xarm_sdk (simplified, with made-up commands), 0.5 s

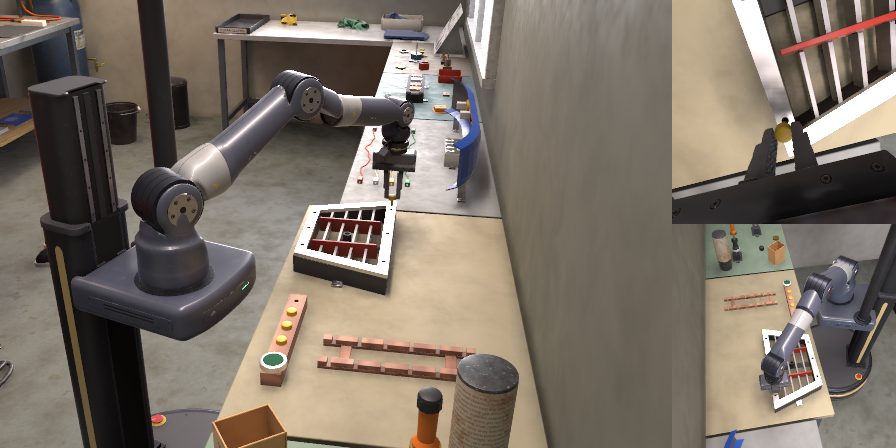R 323 599 881, 0 0 -100, -96 -28 0, 20. Camera 864 -978 1579, -37 82 -43, 91 42 2
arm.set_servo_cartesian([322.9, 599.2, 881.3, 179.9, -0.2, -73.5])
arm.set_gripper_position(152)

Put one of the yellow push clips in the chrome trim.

arm.set_servo_cartesian([321.7, 598.9, 860.8, 180.0, 0.2, -73.5])
arm.set_gripper_position(0)
